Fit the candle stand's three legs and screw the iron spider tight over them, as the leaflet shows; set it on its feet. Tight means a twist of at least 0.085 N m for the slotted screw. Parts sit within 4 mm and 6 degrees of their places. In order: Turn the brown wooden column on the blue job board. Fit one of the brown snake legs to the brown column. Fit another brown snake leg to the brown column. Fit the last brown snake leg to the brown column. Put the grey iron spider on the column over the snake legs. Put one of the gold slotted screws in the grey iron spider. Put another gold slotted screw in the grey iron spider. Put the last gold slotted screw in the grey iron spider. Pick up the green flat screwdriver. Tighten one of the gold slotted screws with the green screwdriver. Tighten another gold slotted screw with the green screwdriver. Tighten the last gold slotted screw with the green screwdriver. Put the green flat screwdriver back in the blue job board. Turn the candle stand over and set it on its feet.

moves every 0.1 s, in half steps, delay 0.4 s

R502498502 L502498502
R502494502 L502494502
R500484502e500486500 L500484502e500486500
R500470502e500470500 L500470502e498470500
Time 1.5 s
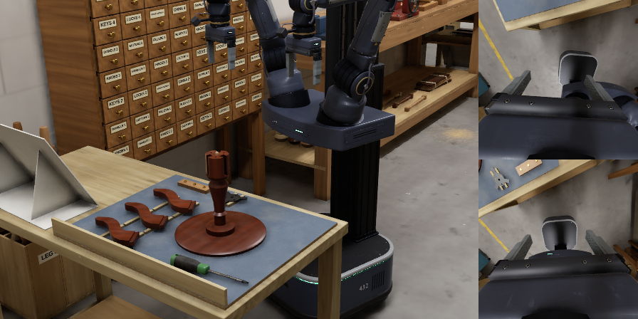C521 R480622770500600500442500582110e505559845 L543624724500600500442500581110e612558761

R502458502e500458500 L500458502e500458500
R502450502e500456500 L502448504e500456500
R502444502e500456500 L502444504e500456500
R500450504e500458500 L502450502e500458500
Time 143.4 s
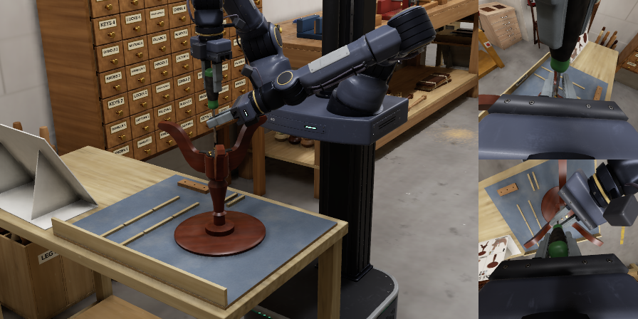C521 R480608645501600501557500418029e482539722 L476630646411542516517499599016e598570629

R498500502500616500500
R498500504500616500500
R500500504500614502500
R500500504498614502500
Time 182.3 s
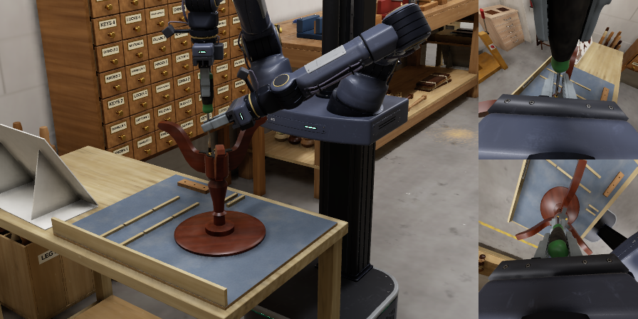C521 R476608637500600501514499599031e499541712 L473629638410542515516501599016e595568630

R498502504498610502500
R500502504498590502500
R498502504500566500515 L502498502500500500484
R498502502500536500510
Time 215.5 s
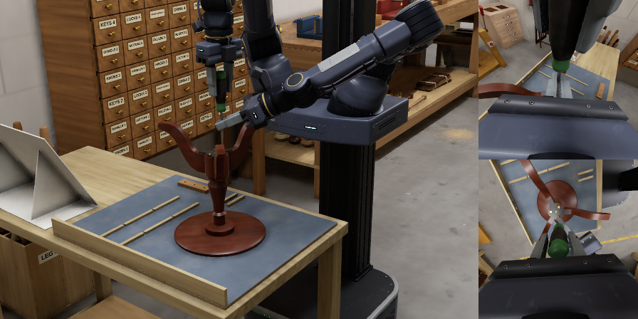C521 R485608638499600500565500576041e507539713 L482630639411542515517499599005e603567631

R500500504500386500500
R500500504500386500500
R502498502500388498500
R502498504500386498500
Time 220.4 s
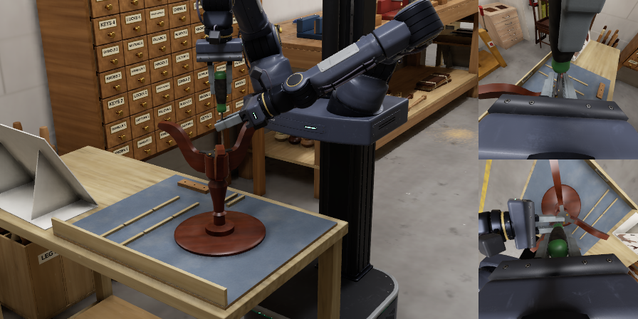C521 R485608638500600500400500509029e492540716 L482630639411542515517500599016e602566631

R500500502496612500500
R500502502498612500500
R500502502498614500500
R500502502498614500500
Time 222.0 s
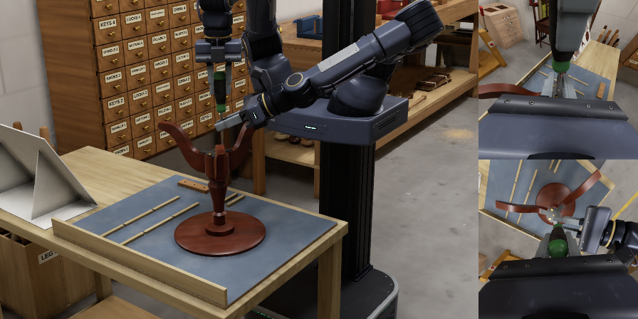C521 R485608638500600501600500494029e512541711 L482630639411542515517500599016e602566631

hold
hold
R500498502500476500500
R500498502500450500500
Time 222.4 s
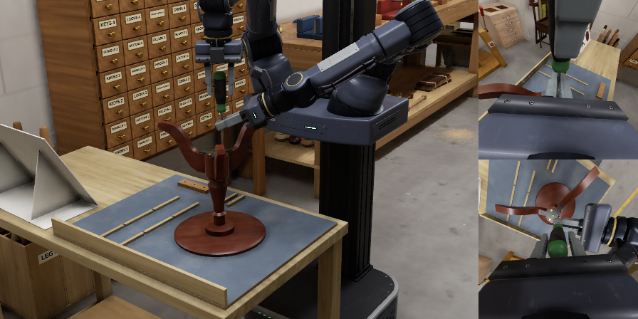C521 R485608638500600501600500492041e513541711 L482630639411542515517500599005e602566631

R500498504500420500500
R500498504500398500500
R500498502500386500500
R500498502500386500500
R500498502500386500500
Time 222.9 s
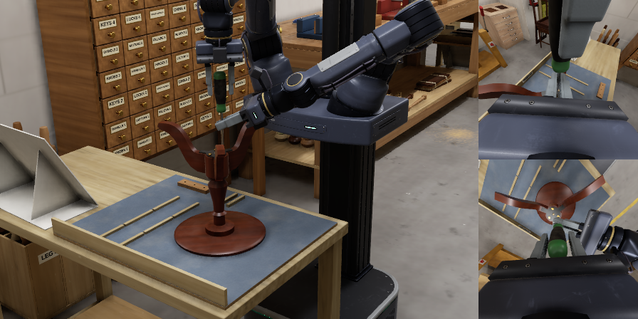C521 R485608638499600501599500516041e512540711 L482630639411542515517500599005e602566631

R500498504500384500500
R500498504500384500500
R500498504500386500500
R502498502500384498500
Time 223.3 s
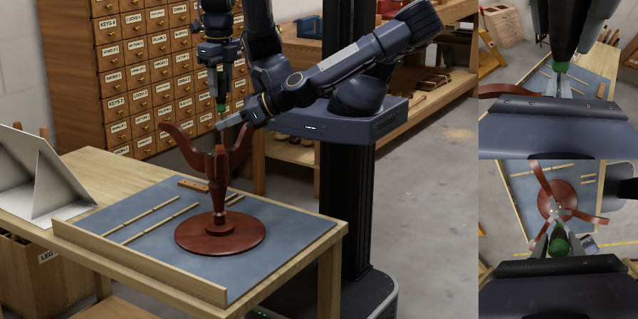C521 R485608638499600500557500582041e507539713 L482630639411542515517500599005e602566631

R502500502500386498500
R500498504500386500500
R500498504500386500500
R502498504500386500500
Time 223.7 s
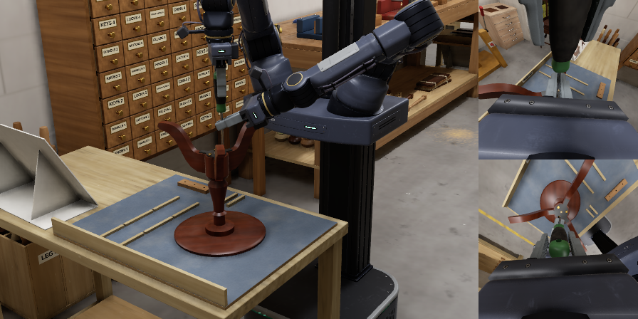C521 R485608638499600499476500597041e501538715 L482630639411542515517500599005e602566631

R500498504500386500500
R500498504500386500500
R500500504500388500500
R500500504500386500500
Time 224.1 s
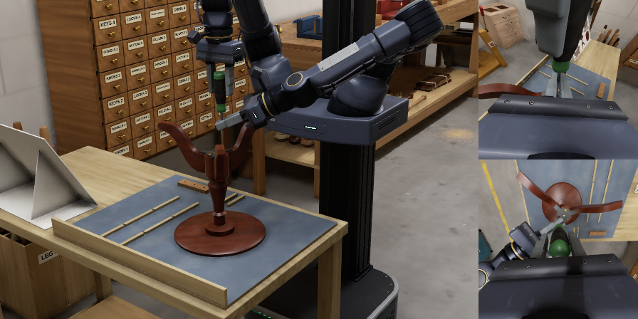C521 R485608638500600500412500547041e495539716 L482630639411542515517500599005e602566631

R500498504500388500500
R500498504500386500500
R500498504500384500500
R500498504500386500500
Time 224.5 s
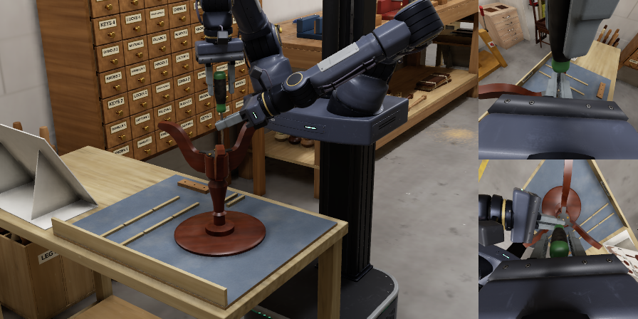C521 R485608638500600500406500466041e490540716 L482630639411543515517500599005e602566631

R500498504500386500500
R500498504500386500500
R498498504500388500500
R498500502500386498500
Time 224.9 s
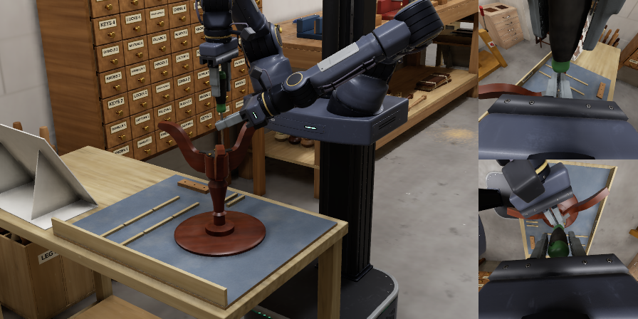C521 R485608638500600501463501407041e485542717 L482630639411543515517500599005e602566631

R500500502500386498500
R500500502498386500500
R500498504498390500500
R500498504500408500500
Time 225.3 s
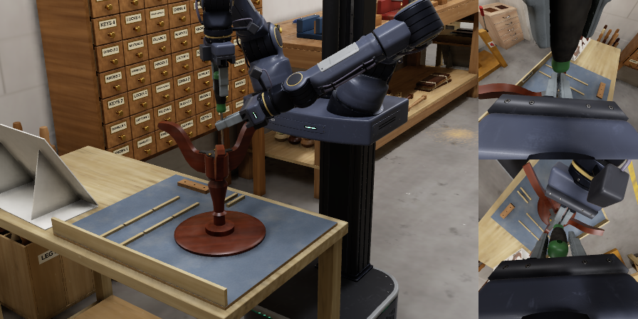C521 R485608639500600501544501410041e481544717 L482630639411542515517500599005e602566631

R500498502500432500460
R500498502500464500500
hold
hold
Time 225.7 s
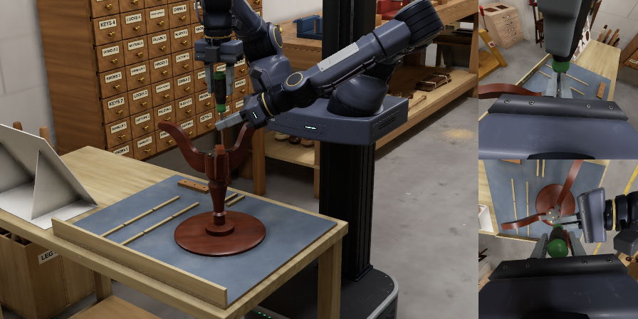C521 R485608639500600501595500470041e477547716 L482630639411543515517500599005e602566631

hold
hold
hold
hold
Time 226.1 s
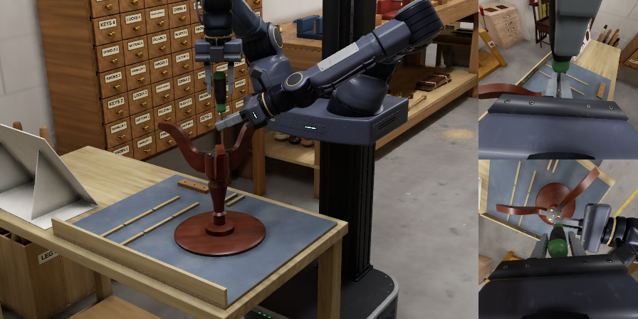C521 R485608638500600501600501492041e476548716 L482630639411543515517500599005e602566631

hold
hold
R500500502500524500500 L500498502500500500514
R500500502500550500500 L500498502500500500511
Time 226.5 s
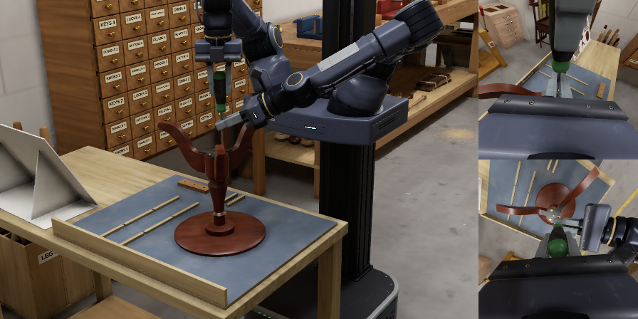C521 R485608638500600501600501492029e476548716 L482630639411542515517500599005e602566631

R502500504498580500500
R502500504498600500500
R502500504500582500500
R502500502500556500500
R502500502500542500500
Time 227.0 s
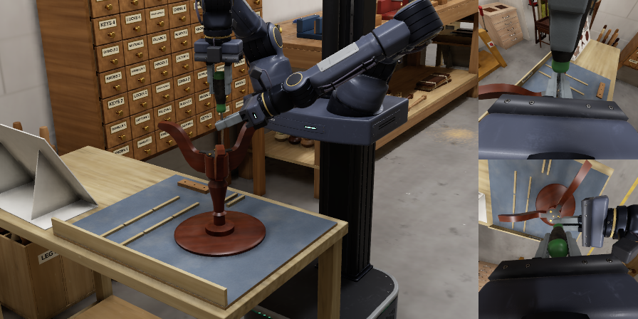C521 R485608638500600501595501468029e477547716 L482630639411543516517500598005e602566631

R502500502500538500500
R500500502500538498500
R500500504498542498500
R502500504498568500500
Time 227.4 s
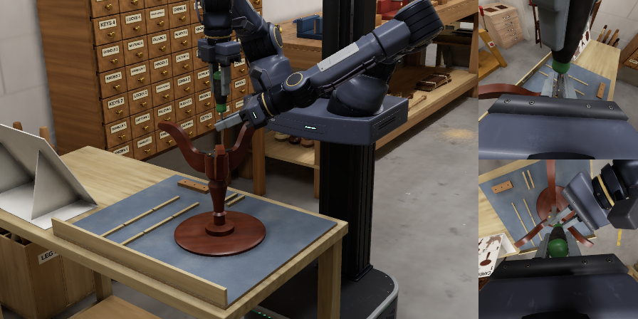C521 R485608639500600501565501424029e479545717 L482630639411542515517500599016e602566631

R504500502500598500500
R502500502500612498500 L506498503
R502500502500616498500 L512494501
R502502502498616500500 L520488500
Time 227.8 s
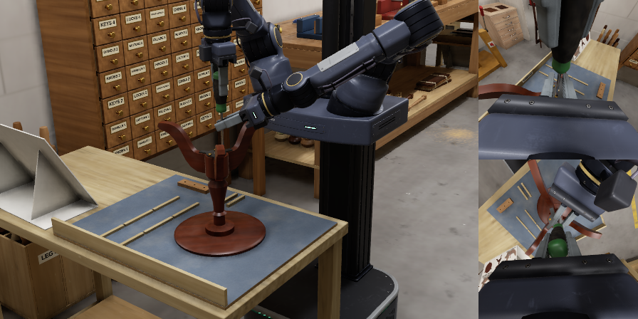C521 R485608639500600501537500407029e481544717 L482630639411542515517500599016e602566631

R504502502500614500500 L528484496
R502502500498616498500 L539480495
R502502500498616498500 L543478496
R502502500498616500500 L538480497
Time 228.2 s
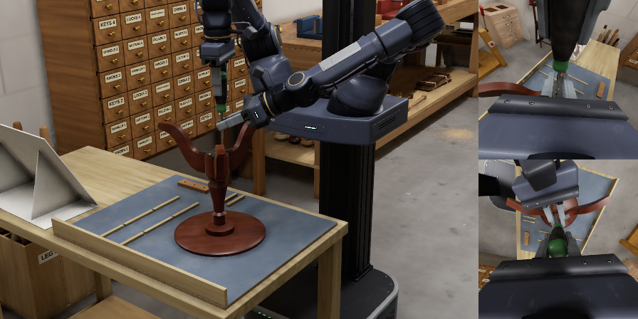C521 R485608639500600500459501409029e485542717 L483629639411542515517500599016e603566632

R502502500498616500500 L532484497e522478520
R500502500498614498500 L524488498e515484515
R500502500498614498500 L514492499e509490509
R500502500498614500500 L506496503e502496502
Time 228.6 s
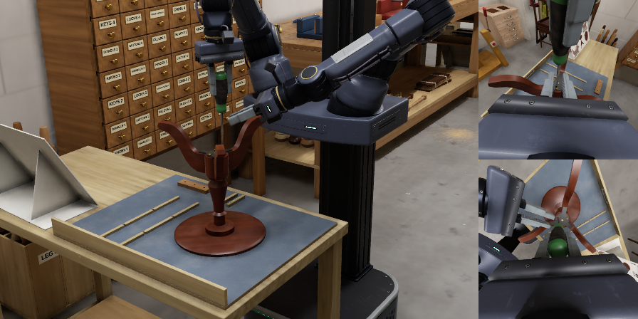C521 R485608639500600500404500471029e489540717 L491625637411542515517500599016e610561636

R500502500498618500500 Le500498500
R500504502498616500500
R500504502498610500500e531500493
R500504502498592500500 L500498502
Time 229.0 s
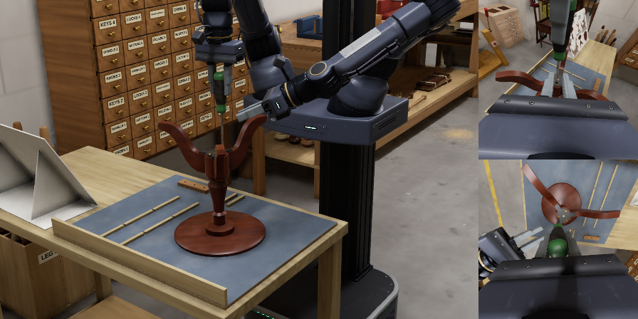C521 R485608638500600500415500553029e494539716 L496623637411542515517500599016e614557639

R500504500498568500500
R500504502498536500500
hold
hold
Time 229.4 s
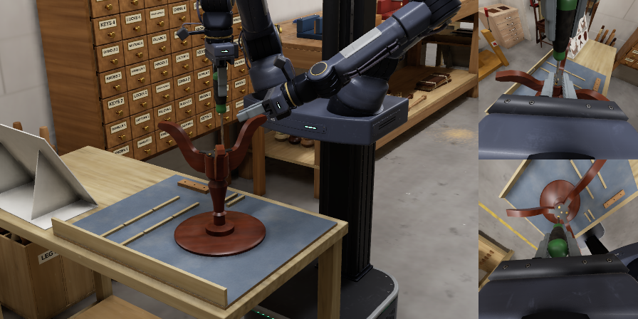C521 R485608638499600500480500598029e500539715 L496623637411542515517500599016e614557639

hold
R500504502498506500500
R500504502498514500500
R500504500498518500500
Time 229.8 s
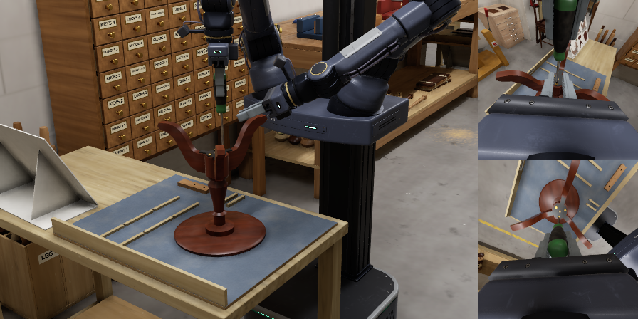C521 R485608638499600500503500600029e503539714 L496623637411542515517500599016e614557639

R500504500498518500500
R500504502498518500500
R500504502498516500500
R500504502498516500500
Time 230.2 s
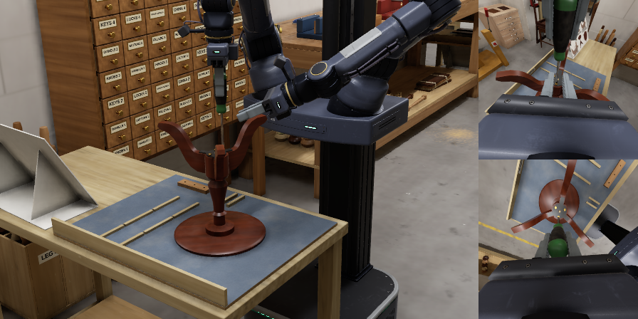C521 R485608638499600500510500599029e503539714 L496623637411542515517500599016e614557639

R500504502498518500500
R500504502498518500500
R500504502498516500500
R500504502498516498500
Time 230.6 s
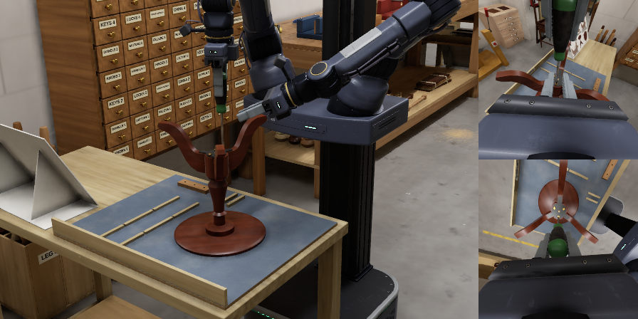C521 R485608638499600501523500597029e504539714 L496623637411542515517500599016e614557639

R500504502498518498500
R500504502498514500500
R500498502500498500500
hold
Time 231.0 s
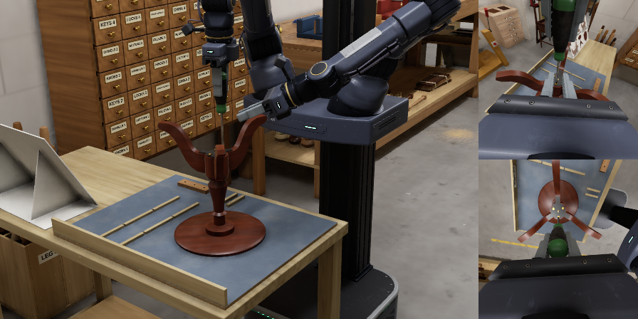C521 R485608638499600501536500593029e505539713 L496623637411542515517500599016e614557639

hold
hold
hold
R500492504498498500500 L498496504501500508503
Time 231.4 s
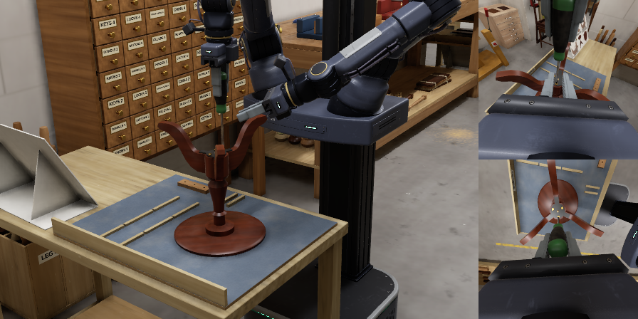C521 R485608638499600501540500592029e506539713 L496623636411542515517500599016e614557639

R500486504500496500500 L494492503502500518500
R500482504500496500500 L494488503504500522500
R500484502500494500500 L496488504504500520500
R500488504500484500500 L496492506503500514500
R498492504500468500500 L496494504501500508500
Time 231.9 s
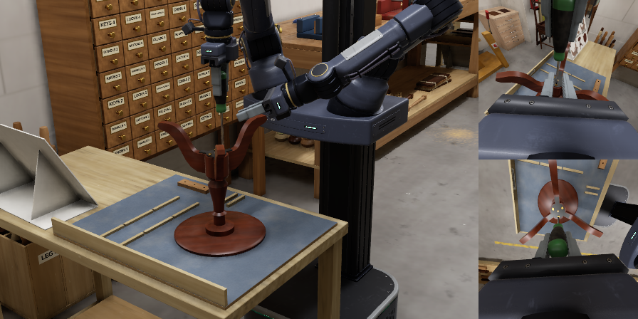C521 R485607638499600500539500592029e505539713 L496622637409539516517500599017e615558638

R498494504500436500500 L496496504499500506500
R497492506500406500500 L496496506501500508500
R497492506500394500500 L496496506501500510500
R497492506500388498500 L494494505501500512500
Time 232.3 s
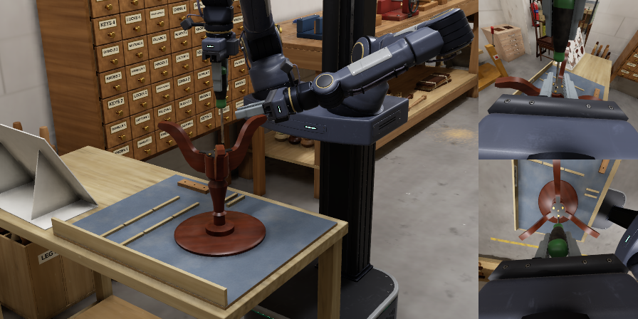C521 R485605638499600501530500595029e505539714 L495621637405527516517500599019e621572633

R497492506500390498500 L494496505501500512500
R496490506500390500500 L494496505501500510500
R497492508500390500500 L494496505501500510500
R497492508500390500500 L494494505501500510500
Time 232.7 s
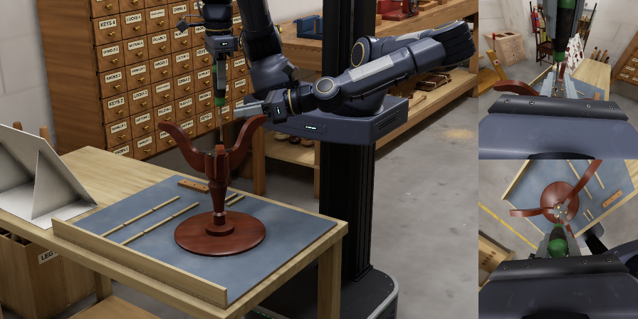C521 R484604639499600500464499593029e501538715 L494620637404521517517500599019e623579631

R496492506500390500500 L494494505501500510500
R496492506500388500500 L494494505499500510500
R495492508500388498500 L494494505501500512500
R495492508500390498500 L494496505501500510500
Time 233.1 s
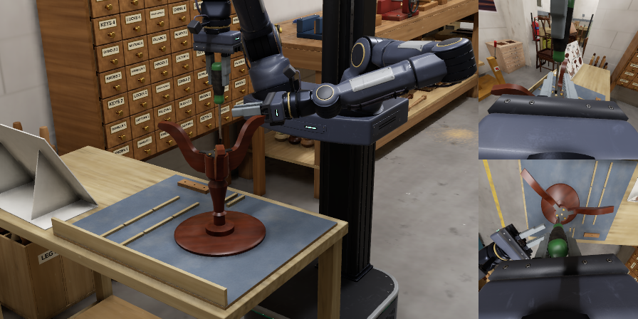C521 R484602639499600500408500538029e495538717 L492619638402513517517501599019e624589630

R494492505498388500500 L494496505501500510500
R494492505498390500500 L494494505501500510500
R496492506500390500500 L494494505501500510500
R496492506500388500500 L494494505501500510500
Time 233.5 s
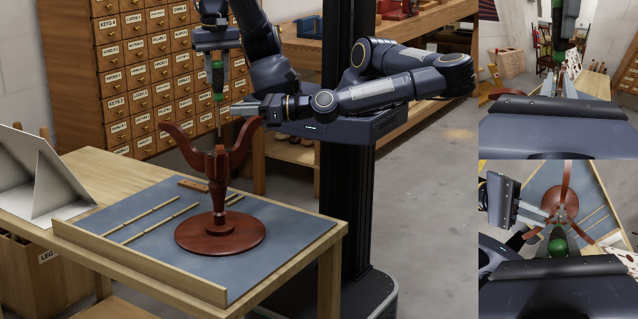C521 R483601640501600500409500459029e490539719 L491619638402505517517501599019e625598629

R494494503500388500500 L494494505503500510500
R494492503500388500500 L494494505503500510500
R494492503500390500500 L494496505501500508500
R494492505498388500500 L494496505503500508500
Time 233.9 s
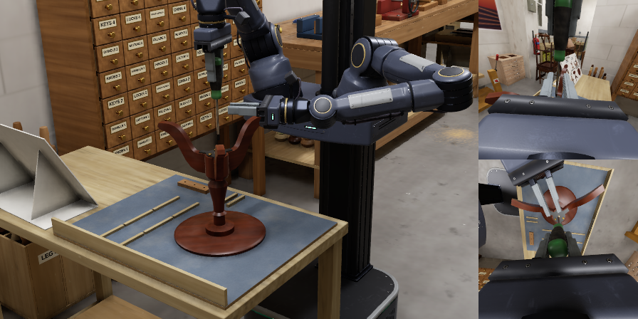C521 R482600640501600500467500406029e485540719 L490618639401498517517502599019e625606628

R496492504498390500500 L494494503503500510500
R496492504500394500500 L494494503503500510500
R498494504500422500500 L496496504501500508500
R498496504500452500500 L496498504
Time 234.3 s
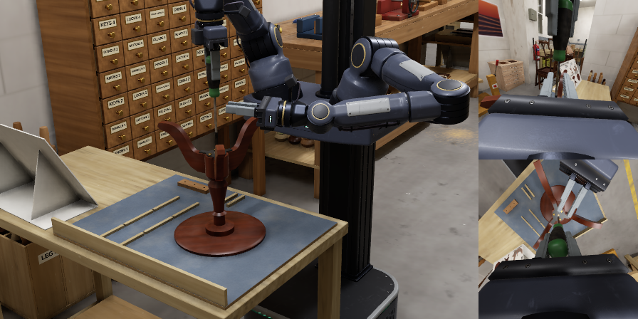C521 R481598641501600501546500411029e481542719 L488617639402491517517501599019e624614629

R500496504500478500500 L492496505
R500498502500492500500 L483496507500500500500
L469494507
L461492509
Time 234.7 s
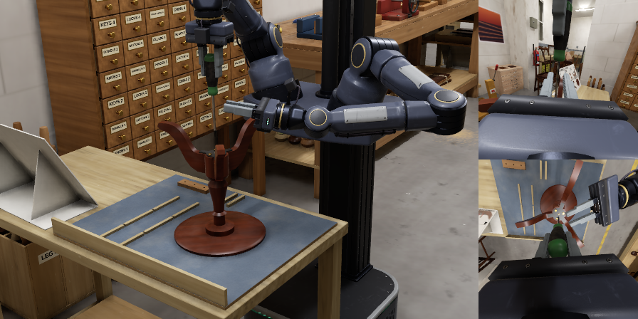C521 R480597641500600501591500458029e478544719 L487616639403484517517500599019e622621629

L467492509
L477494508500500500481
L490496505
hold
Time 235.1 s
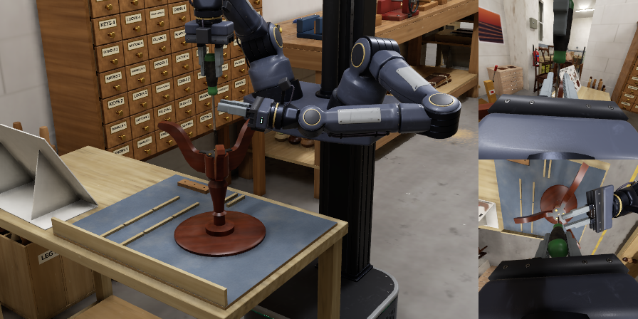C521 R480597640500600501593500464029e478544718 L482616640403484517517500599019e619623629

hold
L500500504
hold
hold
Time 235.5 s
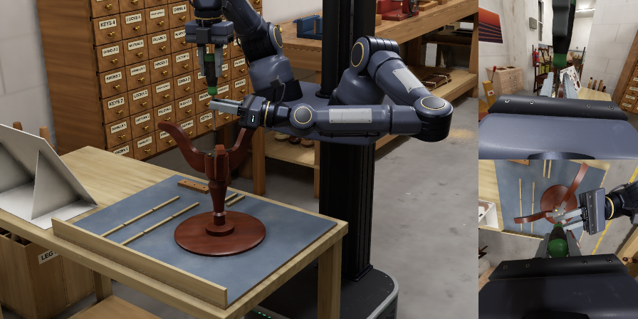C521 R480597641500600501593500464029e478544718 L478615641403484517517500599010e613624627

hold
R500498504498500500515
R500498504498500500513
hold
R500496502500500500500
hold
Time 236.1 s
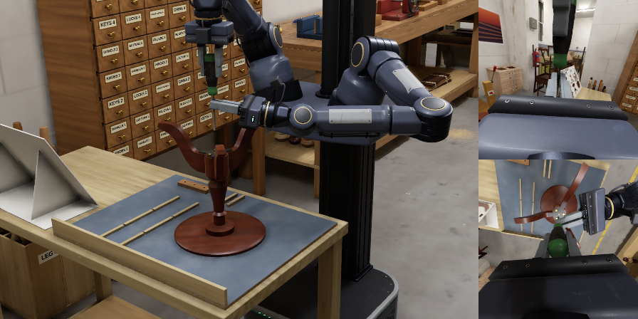C521 R480597641500600501593500464029e478544718 L478615641403484517517500599005e613624628

hold
R503496508
R505488516
R510478527
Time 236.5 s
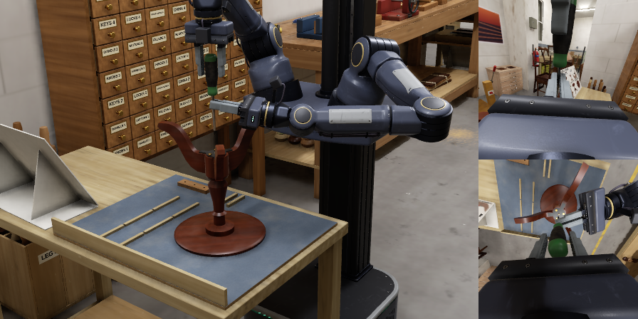C521 R480597641500600501593500464042e478544719 L478615641403484517517500599005e613624627

R513466537
R509458553
R500452572
R491456580498506500500 L504492502
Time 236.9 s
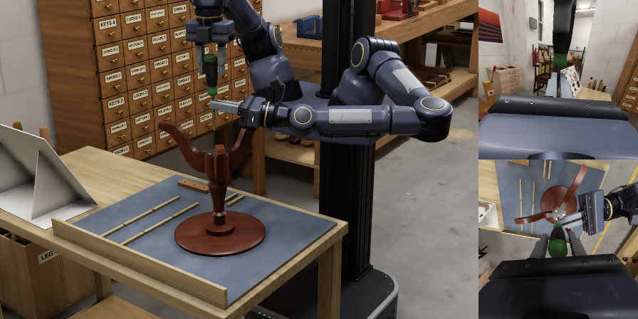C521 R480596642500600501593500464042e478543720 L478615641403484517517500599005e613624627

R486464575496514498500 L512484501
R487484555492532495500 L528470498
R489506531489558491500 L545454494e542446502
R493522513483578487500 L559440491e560420505
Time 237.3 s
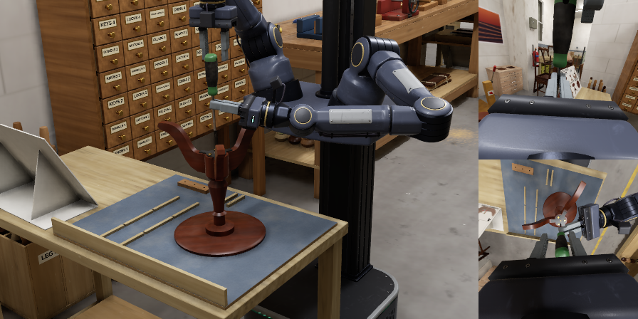C521 R482588652500600501593500464042e477537730 L478615641403484517517500599005e613624627

R493530509480592480500 L567432486498500498500e569404514
R495530510480598474500 L565450473495498492500e562380523
R493530509482600470500e512482549 L556478453488496479500e545348532
R491532509485598465500 L547516426481496462500
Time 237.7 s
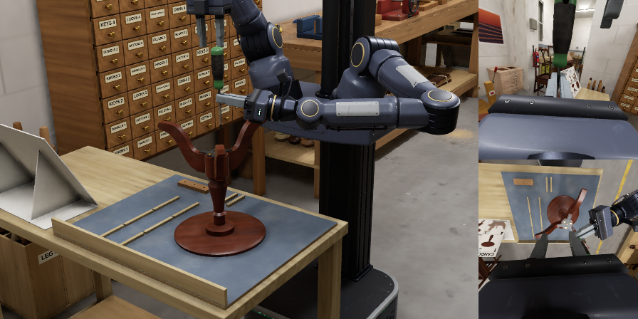C521 R479585663503600495582495443042e476531745 L484609640403484517517500599005e619618628

R493530509485596459500 L541552401475496446500
R491534509488594455500 L538574387469496437500
R491530509488594451500 L539578377468496433500
R493530509491590447500 L541578377468498431500
